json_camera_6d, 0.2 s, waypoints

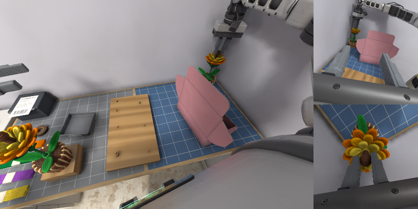R 299 -255 567, -1 62 79, -100 -8 5, 20. L -318 -63 266, 92 -30 26, 39 72 -57, 56. Base. Head -22 52. Camera 1300, 0 -62 -78
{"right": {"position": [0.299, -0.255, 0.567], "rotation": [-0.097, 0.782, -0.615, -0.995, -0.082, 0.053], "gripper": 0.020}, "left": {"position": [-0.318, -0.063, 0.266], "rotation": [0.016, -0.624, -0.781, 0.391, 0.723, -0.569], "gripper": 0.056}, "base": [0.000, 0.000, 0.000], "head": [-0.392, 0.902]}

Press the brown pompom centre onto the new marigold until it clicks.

{"right": {"position": [0.299, -0.253, 0.568], "rotation": [-0.098, 0.782, -0.616, -0.995, -0.083, 0.052], "gripper": 0.035}, "left": {"position": [-0.318, -0.063, 0.266], "rotation": [0.016, -0.624, -0.781, 0.391, 0.723, -0.569], "gripper": 0.056}, "base": [0.000, 0.000, 0.000], "head": [-0.390, 0.901]}
